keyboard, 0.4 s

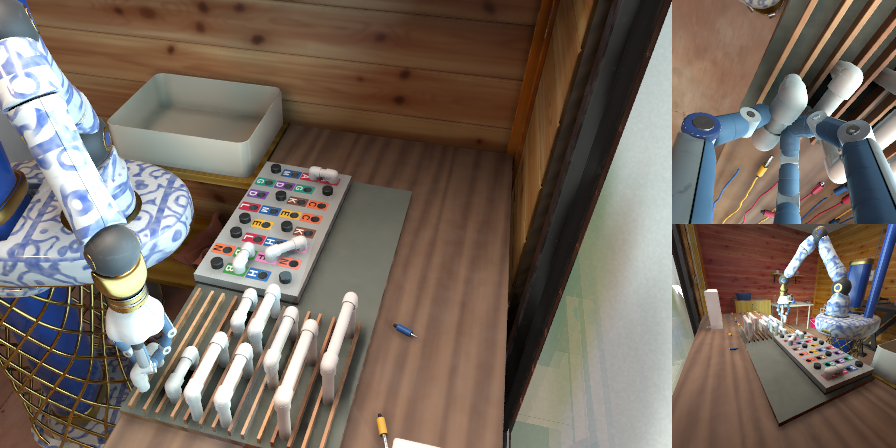R -309 825 608, 0 100 0, 96 0 -27, 12, tips 0 -21 145, 6 10 141, -4 9 140. Base. Camera 920, 0 65 76, 100 -1 0

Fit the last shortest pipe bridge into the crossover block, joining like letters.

> d43 r36 w70 z6
